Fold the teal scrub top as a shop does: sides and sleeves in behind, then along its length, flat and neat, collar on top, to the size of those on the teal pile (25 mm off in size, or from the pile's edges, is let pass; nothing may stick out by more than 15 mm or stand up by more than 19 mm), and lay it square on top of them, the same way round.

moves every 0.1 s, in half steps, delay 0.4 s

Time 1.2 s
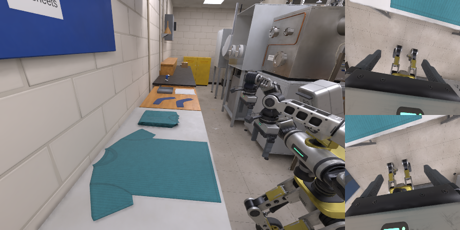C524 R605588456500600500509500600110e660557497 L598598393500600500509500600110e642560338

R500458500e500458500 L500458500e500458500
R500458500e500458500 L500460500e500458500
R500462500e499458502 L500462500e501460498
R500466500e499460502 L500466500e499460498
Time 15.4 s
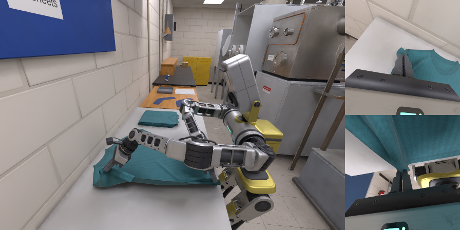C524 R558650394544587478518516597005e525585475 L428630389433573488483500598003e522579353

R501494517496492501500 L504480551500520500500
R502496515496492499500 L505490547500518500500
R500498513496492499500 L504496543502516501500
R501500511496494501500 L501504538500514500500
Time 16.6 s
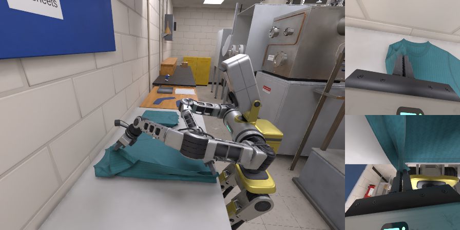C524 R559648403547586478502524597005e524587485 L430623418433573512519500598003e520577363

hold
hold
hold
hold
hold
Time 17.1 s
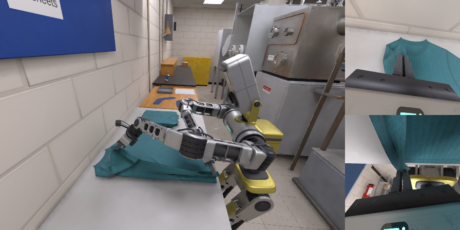C524 R559648403547585478500525597005e523588486 L430625420433573514521500598003e519578364

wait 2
L501500502500502500500
R501500504498498499500 L501502511500504500500
R500502508 L501506519500506500500
R499502510498496501500 L502510528500508500500
R501502511498494501500 L503512532500510500500
R502504513496494499500 L502514536502512501500
R502504515496494499500 L503518538500514500500
R500506515496494499500 L504524545500516500500
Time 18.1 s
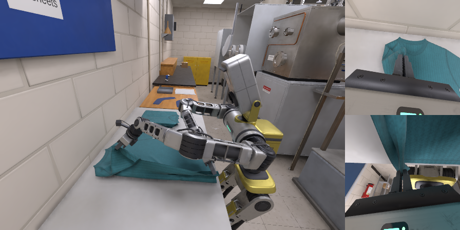C524 R559648404547585478500526597005e523588487 L430625422434573516523500597003e519579365

R502508515496492501500 L504526551500518500500
R501510517496490501500 L504532551500518500500
R501510517494490498500 L503536553501520502500
R501512517494492498500 L505542554502520501500
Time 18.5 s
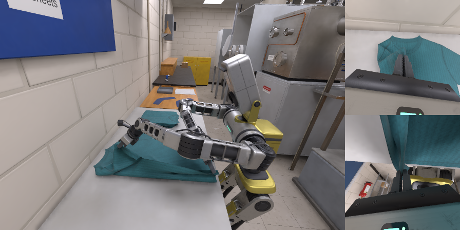C524 R559649407548585477496528596005e523589490 L431629430436573521532500595003e518581368

R501512517494492498500 L504544549500518500500
R502512515492492500500e502510515 L504544543500516500500
R501512511492494500500 L504544537500514500500
R500510508494496498500 L502542530500510500500
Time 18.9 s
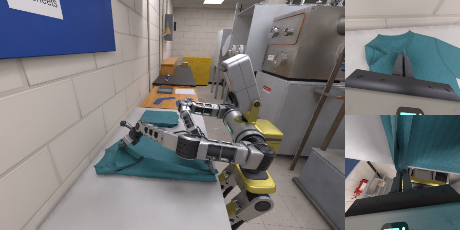C524 R559651410550584477489532594005e523592493 L431635441439573530544500590003e517587374

R500510506494496498500 L502538523499508502500
R500510506 L502534515
R501510504496498499500 L500530508500504500500
R501508502496498499500 L500528506
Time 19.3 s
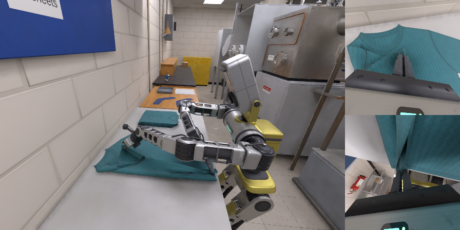C524 R559653413551582475485537592005e524594497 L432645450443573537555500584003e516594381

R500506500496498499500 L499524504
R500504500 L501514502
hold
hold
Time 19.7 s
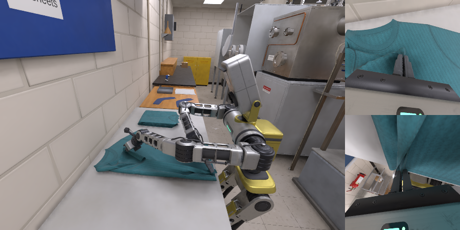C524 R559655415553581474483540590005e524597500 L433652454445573540558500581003e516600385

hold
hold
R499498504500500500505 L501500502500500500510
R500498508500500500512 L503500505500500500514
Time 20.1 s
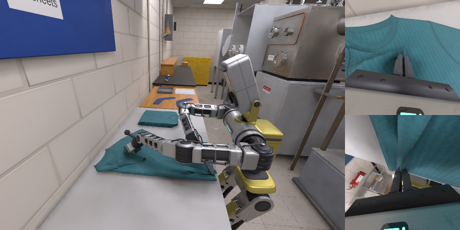C524 R559656415553580473483542589005e524598500 L433656455445573540559500581003e516602386

R500498508 L506502508
R500498508500500500509 L506502508500500500508
R499498510 L506502508
R499498510500500500508 L506500508500500500509
R499498510 L506500508
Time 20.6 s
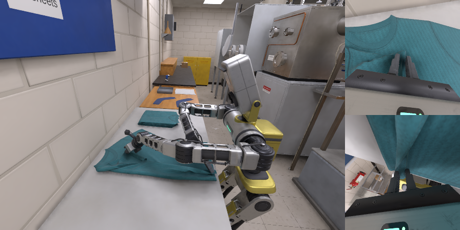C524 R559656416553580473483542589017e524598501 L433656455445573540559500581017e516602386

R500498508 L504500507
R498498506 L503502505
hold
hold
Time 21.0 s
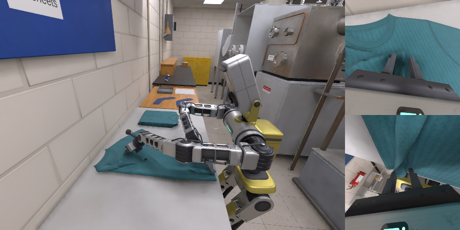C524 R559656418553580473483542589034e524598503 L434656457445573540559500581034e516601387

hold
R501502496508502502509 L501500498
R502502494517502505516 L500500494500500500503
R500502494524502505500 L498500491
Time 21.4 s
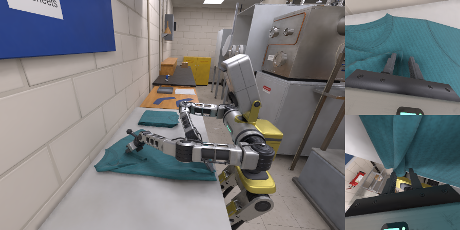C524 R559655419553580473483542589034e525598505 L435656458445573540559500581034e517601387

R499502496524504503505
R499502498522504504500 L501502498
R501502498522504504500 L501502496
R501502498524504505500e500472456 L499502496
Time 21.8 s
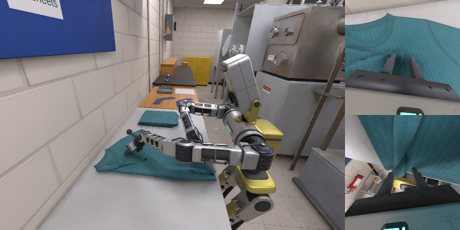C524 R559655418551583479483534592050e524596501 L435656457445573540559500581037e516601387

R500502500524506503500 L501502498
R499502502526508503500 L502504501
R499502502526508503500 L500504500
R501504502524508503500 L500504500
